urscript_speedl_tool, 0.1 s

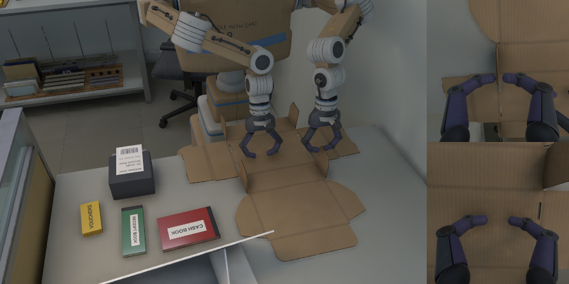R 135 818 825, 7 94 -33, -98 -1 -22, 33, tips 0 -25 130, 0 25 131. L 307 771 797, 4 98 -20, -98 0 -22, 10, tips 0 15 131, 0 -11 131. Base. Camera 832, -1 67 74, 100 2 0

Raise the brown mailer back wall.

speedl(in_tool([-0.021, -0.009, 0.044, 0.00, 0.00, 0.00]), a=5) # right
rq_move(188) # right
set_thumb([0.000, 0.000, 0.000]) # right
set_index([0.000, 0.000, 0.000]) # right
speedl(in_tool([0.000, 0.000, 0.000, 0.00, 0.00, 0.00]), a=5) # left
rq_move(251) # left
set_thumb([0.000, -0.014, 0.000]) # left
set_index([0.000, 0.015, 0.000]) # left
set_base([0.000, 0.000, 0.00])
